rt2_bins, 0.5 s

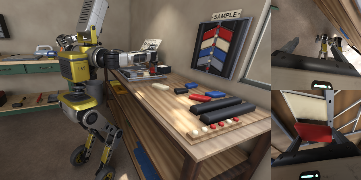R 629 -164 75, 18 -1 -98, 49 87 8, 99. L 302 296 158, 0 0 -100, 0 -100 0, 110. Base. Camera -452 -774 364, 73 56 -39, 61 -79 3

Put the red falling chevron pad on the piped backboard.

0 127 129 118 128 128 130 49 128 128 128 128 128 128 0 128 128 128
